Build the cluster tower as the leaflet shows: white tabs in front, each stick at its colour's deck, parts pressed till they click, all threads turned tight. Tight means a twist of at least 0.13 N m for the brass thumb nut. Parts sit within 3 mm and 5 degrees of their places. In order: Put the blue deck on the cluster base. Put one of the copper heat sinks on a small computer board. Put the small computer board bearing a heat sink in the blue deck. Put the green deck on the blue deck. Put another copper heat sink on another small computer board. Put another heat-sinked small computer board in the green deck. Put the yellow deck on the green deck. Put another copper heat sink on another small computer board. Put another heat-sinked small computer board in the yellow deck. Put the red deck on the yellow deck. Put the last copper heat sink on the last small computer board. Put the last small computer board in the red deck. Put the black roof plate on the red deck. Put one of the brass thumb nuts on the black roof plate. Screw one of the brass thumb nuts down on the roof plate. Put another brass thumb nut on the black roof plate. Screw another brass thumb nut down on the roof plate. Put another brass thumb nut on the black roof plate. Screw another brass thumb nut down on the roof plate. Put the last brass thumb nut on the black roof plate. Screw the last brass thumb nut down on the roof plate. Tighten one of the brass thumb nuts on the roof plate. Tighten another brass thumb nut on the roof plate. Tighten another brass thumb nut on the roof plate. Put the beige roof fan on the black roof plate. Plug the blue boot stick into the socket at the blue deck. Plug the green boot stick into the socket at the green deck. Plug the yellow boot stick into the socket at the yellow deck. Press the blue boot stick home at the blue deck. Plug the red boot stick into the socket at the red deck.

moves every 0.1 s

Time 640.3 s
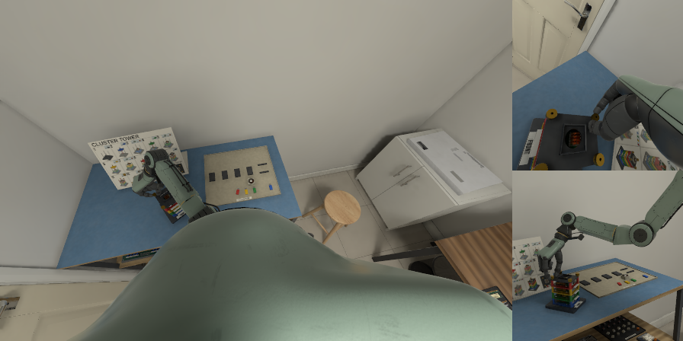C558 R372699337500600500402500480004t520539647i521572649m508553587r487548577e458650288

R500500501500536501500m500500496r500500496
R501499501500535500500t501508498i502488497m500500496r500500497
R501499501500533500500m500500496r500500497
R501499501501532500500m500500496r500501497
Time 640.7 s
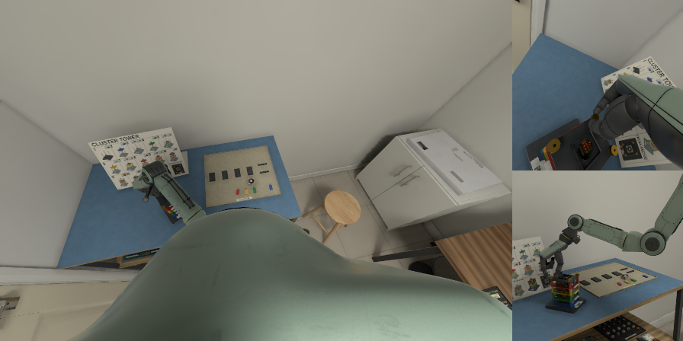C558 R373699337500600499405500532003t520540647i522571650m508553582r487548573e465657276

R501500501501532500500m500500496r500501497
R501500501501532500500m500500496r500501497
R502499501500531500500m500500497r500501497
R501500500500531500500t500509497m500501497
